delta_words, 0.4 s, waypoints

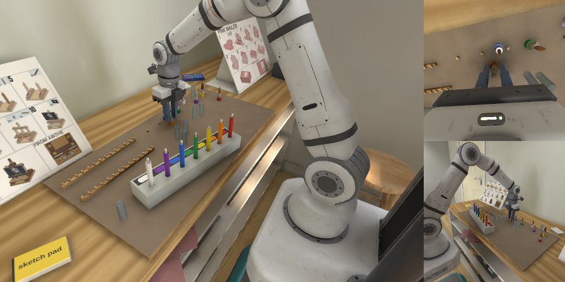R -125 454 757, 0 100 0, 61 0 79, 24. Base. Camera 502, 3 59 81, 100 -5 0

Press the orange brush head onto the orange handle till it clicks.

R down 6 close 16 B500500500
